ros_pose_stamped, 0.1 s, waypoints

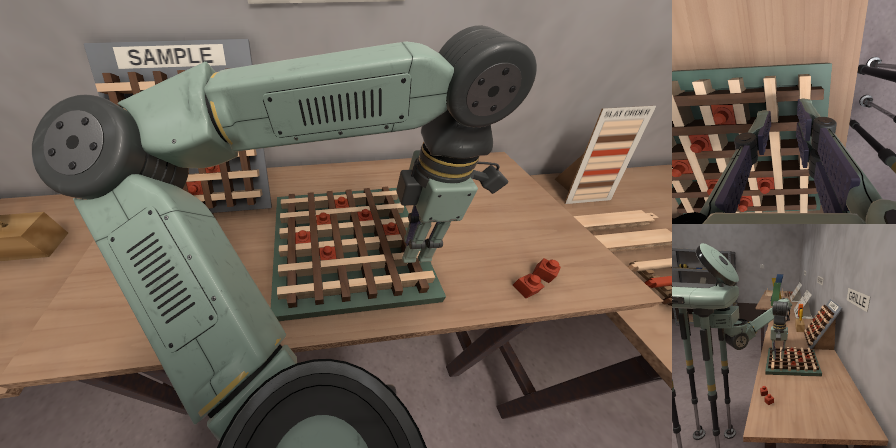R 477 -170 91, 0 0 -100, -100 6 0, 27. Base. Head -7 47. Camera 235 -10 415, 68 -8 -73, -12 -99 0
pose: {position: {x: 0.4772, y: -0.1697, z: 0.0912}, orientation: {x: -0.687, y: 0.727, z: 0.001, w: 0.002}}
gripper: {position: 0.0273}
base: {forward: 0.0000, left: 0.0000, turn_left: 0.000}
head: {pan: -0.123, tilt: 0.819}

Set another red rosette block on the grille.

pose: {position: {x: 0.4510, y: -0.2591, z: 0.0905}, orientation: {x: -0.734, y: 0.679, z: -0.001, w: -0.001}}
base: {forward: 0.0004, left: -0.0001, turn_left: 0.000}
head: {pan: -0.125, tilt: 0.819}
